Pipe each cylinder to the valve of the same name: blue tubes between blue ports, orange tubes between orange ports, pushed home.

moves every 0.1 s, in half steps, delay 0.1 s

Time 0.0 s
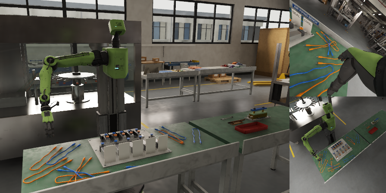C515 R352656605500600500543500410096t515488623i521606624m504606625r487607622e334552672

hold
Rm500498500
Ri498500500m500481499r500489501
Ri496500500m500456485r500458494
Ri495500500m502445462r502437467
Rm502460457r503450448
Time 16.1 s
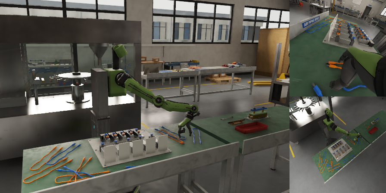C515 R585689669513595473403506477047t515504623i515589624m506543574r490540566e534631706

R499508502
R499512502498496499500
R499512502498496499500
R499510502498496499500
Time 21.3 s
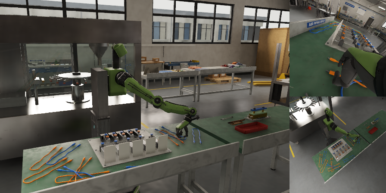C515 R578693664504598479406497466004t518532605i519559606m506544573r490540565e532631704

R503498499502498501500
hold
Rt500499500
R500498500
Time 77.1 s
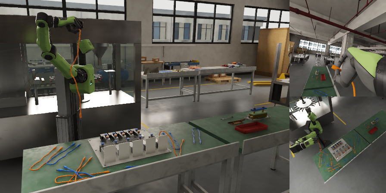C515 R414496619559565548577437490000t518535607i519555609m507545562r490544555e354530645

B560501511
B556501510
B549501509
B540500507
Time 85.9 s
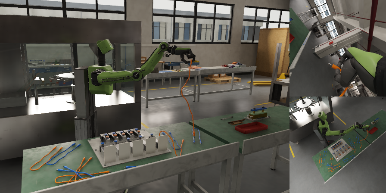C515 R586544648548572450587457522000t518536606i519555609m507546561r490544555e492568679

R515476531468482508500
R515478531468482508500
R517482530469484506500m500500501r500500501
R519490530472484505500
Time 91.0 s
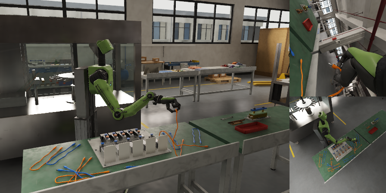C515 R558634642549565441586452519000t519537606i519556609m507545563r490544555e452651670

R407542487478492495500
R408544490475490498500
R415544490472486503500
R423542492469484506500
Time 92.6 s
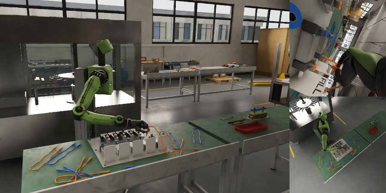C515 R512668631579524444558499582000t518536607i520555609m507546562r490544555e390635639

R503516477499496488500
R505510485500500491500
R503506493
hold
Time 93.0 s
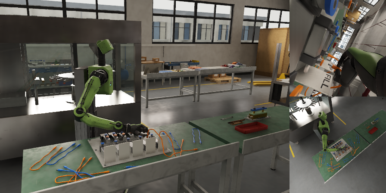C515 R513671627582519445556496583000t518536607i520555609m507546562r490544555e392638641

hold
Rt502514492m500499501
hold
hold
hold
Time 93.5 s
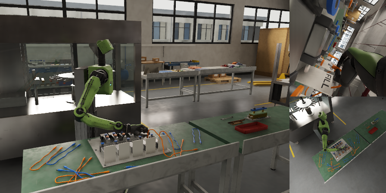C515 R513671627582519445556496583000t518536607i520555609m507545563r490544555e392638641

hold
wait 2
R500502500
R501504498500502500500
R502508496499506502500
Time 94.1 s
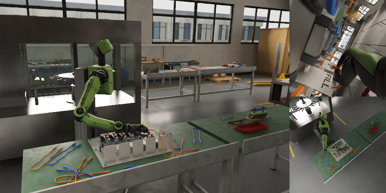C515 R513671627581519445557496582000t518536607i520555609m507545563r490544555e392638641

R502510495500508504500
R502510496501506503500
R500510500500504500500
R500510500
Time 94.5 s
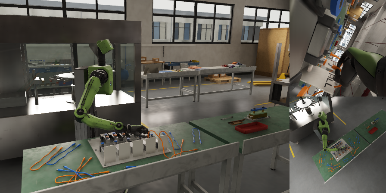C515 R513673626579521442560497580000t518536607i520555609m507545563r490544555e392640642

R500508500500502500500
R499508502500502500500
R499508502500502500500
R499506502
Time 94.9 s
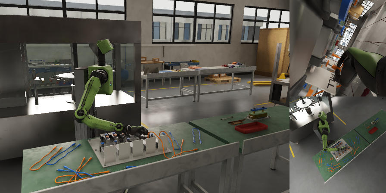C515 R513675626577520440562497579000t518536607i520555609m507545563r490544555e392642645

R497504501
R495506502
R495508502t503516491i503483488
R497512501t503519488i503481485
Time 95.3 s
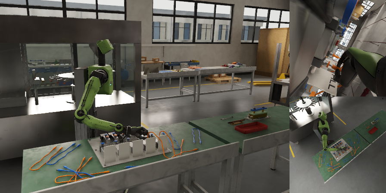C515 R513676627578520440561497579000t517536607i520555609m507545563r490544555e392642645

R498514499t504522486i505479483
R498514499t505524483i506477480
Rt505526481i506475477
Rt506529478i508473474
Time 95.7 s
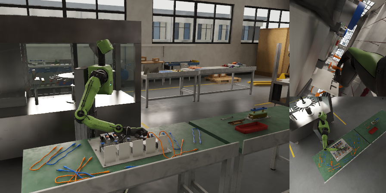C515 R512677627577520440562497579000t517536607i519555609m507545563r490544555e392643646

hold
hold
hold
R500510500
R498512499500502500500
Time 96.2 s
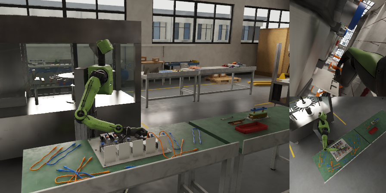C515 R512677627577520440562497579000t517536607i518556609m507545563r490544555e392643646

R496516498
R496518498501502503500
hold
hold
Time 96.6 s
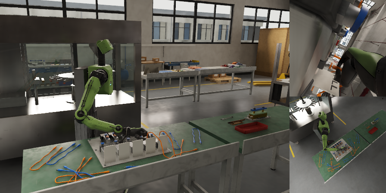C515 R512678627577520439562497578000t516537606i518556609m507545563r490544555e392644647

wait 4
R499510497499502502500
R500506500497502503500
R500502500
R502500501500500500500
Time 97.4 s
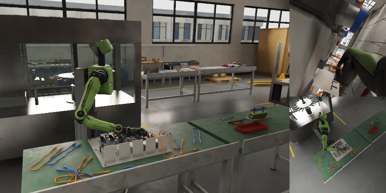C515 R512678627576520439563499578000t516537606i518556609m507545563r490544555e392644646

R501498503
R499498502
hold
R501500503500500500500
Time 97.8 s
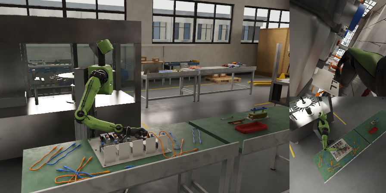C515 R512677627577520439562499578000t517537606i518556609m507545563r490544555e392643646

hold
hold
hold
hold
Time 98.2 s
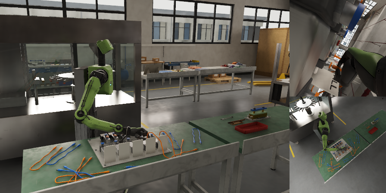C515 R512677627577520439562499578000t517537606i518556609m507545563r490544555e392643646

hold
hold
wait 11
R500500500500500500500
hold
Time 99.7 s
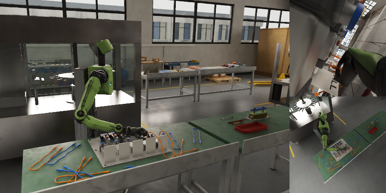C515 R512677627577520439562500578000t517537606i518556609m507545563r490544555e392643646

R501500503
hold
Rt505523484i506476481
Rt502510495i502489494
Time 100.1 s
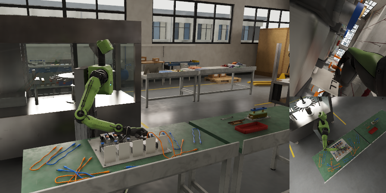C515 R512677627577520439562500578000t518537606i518556609m507545563r490544555e392643646

Rt500499500i500501500
Rt500498500i500502500
Rt500497499i500503499
Rt500496499i499504499
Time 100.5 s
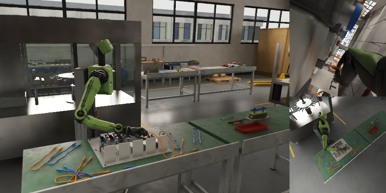C515 R512677627577520439562500578001t517535607i518557609m507545563r490544555e392643646

Rt500495500i499506499m500499505r500498504
Rt500498500m500499506r500497506
Ri500502499m500500506r500498507
R500498500501502503500m499500506r500499506
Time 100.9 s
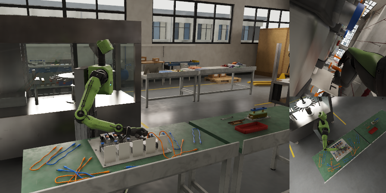C515 R512677627577520439562499578008t517530606i518563608m507544567r490542559e392643646

R500494500504504506500m499500505r500499504
R500492500506506507500m500500502r500499503
R499492502506506507500m500500502
R500494500506506507500r500500501
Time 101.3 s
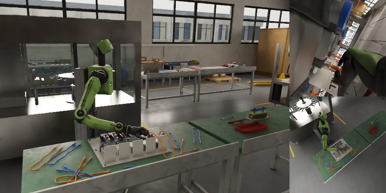C515 R512676627574524437564500576008t517531606i518564607m506544573r490540565e392642645

R500492500504506506500
R502494501503504503500
hold
hold
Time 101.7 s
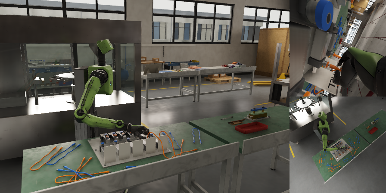C515 R512675627570529435568500574008t517531606i518564607m506543574r490540566e392641644

R500500500
Rt500503500i500497500
R503500497500502500500t500505500i500496500
R506500496i500495500
Ri501495500
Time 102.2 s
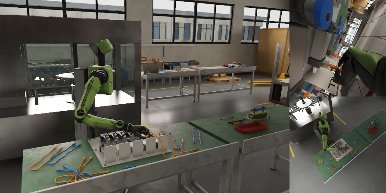C515 R513675626570529435568499573002t518535606i518560608m506543574r490540566e392641644

Ri501495500
Rt500501500i501495500
Rt500502500i500498500
R502500501500500500500t500502498i500497498
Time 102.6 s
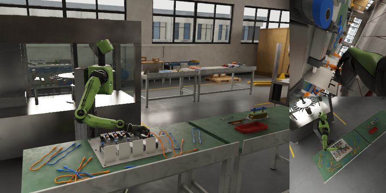C515 R513675626570529435569499573000t517536607i519556608m506544574r490540566e392642644

Rt501511493i502489493m500500497r500500498
Rt503518488i504483487r500500497
Rt503519487i504482487m500500497r500500497
Rt502513492i503487492m500500498
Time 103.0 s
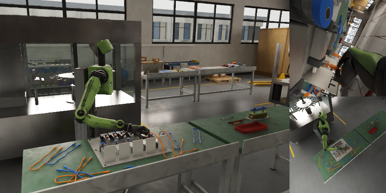C515 R513675626570529434569499573000t517536606i519556608m506544571r490540564e392642644

Rt501505497i501495497m500499500r500500501
Rt500499500i500501500m500500502r500500502
Rt500498500i500502500
Rt500496501i500504500
Rt500495501i499505500
Rt500497500i499505500
